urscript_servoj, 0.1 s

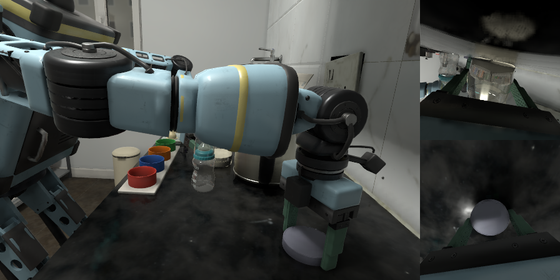R joints 105 25 -77 39 79 -87 -12, 676 -324 13, 0 2 -100, 42 -91 -1, 78. L joints 112 39 -124 118 -35 -38 -62, 517 40 40, 66 -70 -28, 73 68 1, 89. Torso joints 416. Base. Camera 534 -680 276, -5 96 -27, 100 6 3
servoj([1.8257, 0.4396, -1.3505, 0.6759, 1.3719, -1.5099, -0.2136]) # right
rq_move(74) # right
servoj([1.9512, 0.6814, -2.1693, 2.0556, -0.6107, -0.6688, -1.0774]) # left
rq_move(49) # left
set_torso([0.416])
set_base([0.000, 0.000, 0.0000])

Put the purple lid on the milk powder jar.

rq_move(100) # right
rq_move(83) # left
